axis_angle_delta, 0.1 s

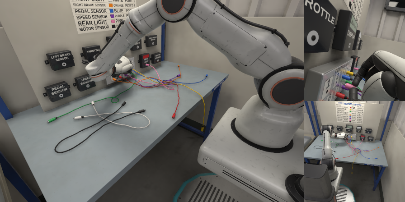R 813 -38 98, 48 -46 -75, 1 -85 53, 0, tips 26 52 154, 26 78 157, 9 64 89, -14 61 79, -31 59 72. Base. Camera 85 503 422, 57 -64 -52, -76 -65 -2

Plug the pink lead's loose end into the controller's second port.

position: 0.0 0.0 0.0; thumb: 0.2 0.9 -0.5; index: 0.2 -0.8 -0.4; middle: 0.0 0.0 0.0; ring: 0.0 0.0 0.0; little: 0.1 0.0 0.0
base: 0.0 0.0 0.0
